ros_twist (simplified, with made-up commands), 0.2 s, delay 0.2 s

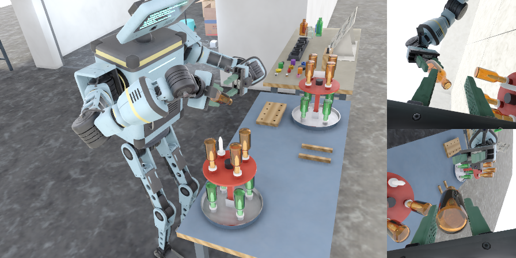R 491 -152 497, 2 80 -60, -4 60 80, 41. L 433 -1 444, 0 -100 6, -5 -6 -100, 44. Base. Camera 1043 -931 995, -55 64 -54, 80 59 -11

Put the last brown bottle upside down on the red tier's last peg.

right_twist: {linear: {x: -0.027, y: 0.040, z: -0.071}, angular: {x: -0.70, y: -0.07, z: 0.06}}
right_gripper: {position: 0.031}
left_twist: {linear: {x: -0.133, y: 0.194, z: -0.019}, angular: {x: 0.72, y: 0.10, z: 0.01}}
left_gripper: {position: 0.044}
cmd_vel: {linear: {x: 0.000, y: 0.000}, angular: {z: 0.00}}
